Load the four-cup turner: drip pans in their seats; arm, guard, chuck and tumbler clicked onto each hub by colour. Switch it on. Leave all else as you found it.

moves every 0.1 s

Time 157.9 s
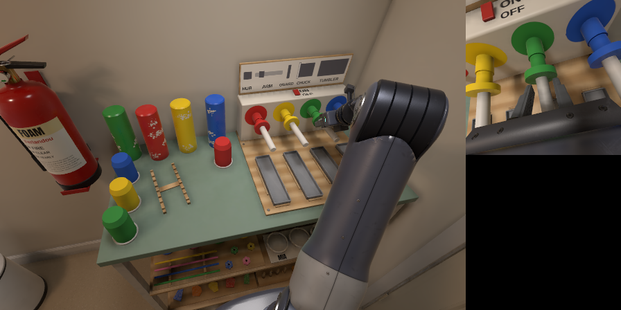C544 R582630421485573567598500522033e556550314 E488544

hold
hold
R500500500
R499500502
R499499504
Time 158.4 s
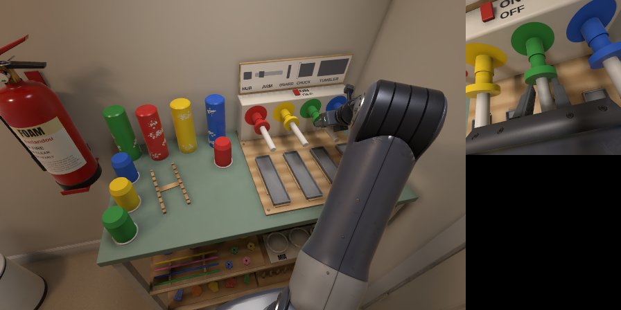C544 R582631422485573567598500522032e556550315 E488544

R498499505
R498499506
R497499509501500500500
R497499511
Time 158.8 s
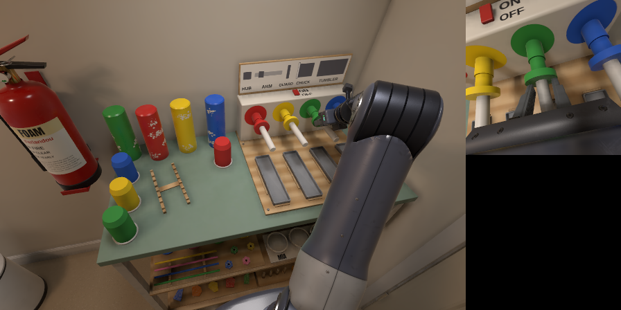C544 R582630424485573566598500522032e556551317 E488544

R496499513
R496500514
hold
hold
hold
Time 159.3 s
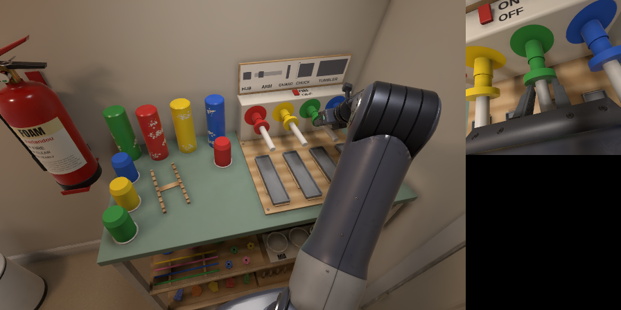C544 R582630424485574566598501522032e556551318 E488544

R496499508
R498499503
R499500497
R501501493
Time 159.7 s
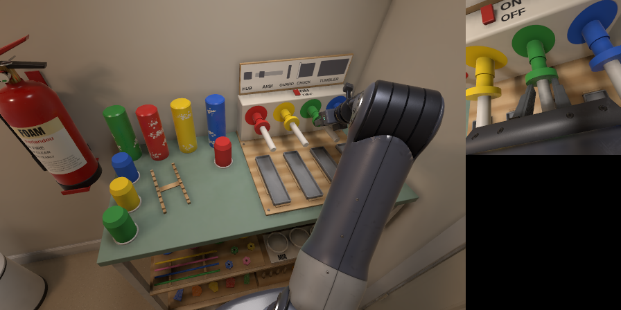C544 R582630423485573567598500522032e556550315 E488544

R501500493
hold
hold
R500500499
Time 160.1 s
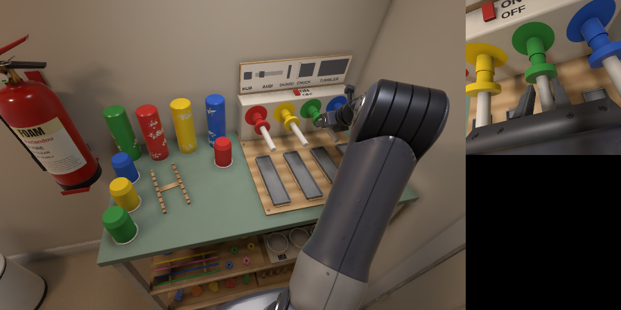C544 R582630421485573567598500522032e556549314 E488544

hold
hold
R500494496500500500540
R500488492499500500540
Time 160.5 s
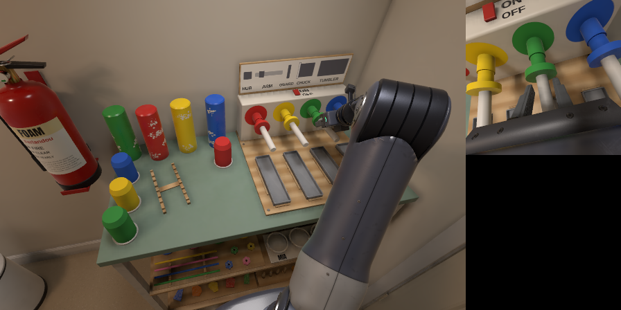C544 R582629420485573567598500522040e556549314 E488544

R497479486498501502540
R492472480497502505540
R480469473494504508532
R467471467490506512500
